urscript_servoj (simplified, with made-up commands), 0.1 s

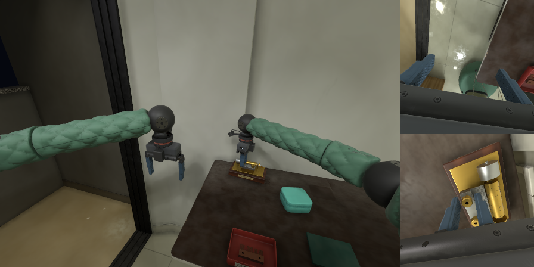R joints 86 13 -86 63 85 -90 -25, 964 39 832, 0 0 -100, 97 -25 0, 27. L joints 89 63 -81 122 93 -97 60, 644 302 934, 0 0 -100, 0 -100 0, 110. Torso joints 534. Camera 153 30 1329, 88 26 -40, 28 -96 0
right: servoj([1.5012, 0.2192, -1.5091, 1.0969, 1.4822, -1.5720, -0.4391])
right: rq_move(193)
left: servoj([1.5514, 1.0966, -1.4090, 2.1332, 1.6315, -1.6958, 1.0393])
left: rq_move(0)
set_torso([0.534])

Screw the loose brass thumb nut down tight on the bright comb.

right: servoj([1.5060, 0.2176, -1.5226, 1.0942, 1.4920, -1.5640, -0.9364])
left: servoj([1.5488, 1.0970, -1.4105, 2.1337, 1.6284, -1.6931, 1.0391])
set_torso([0.537])
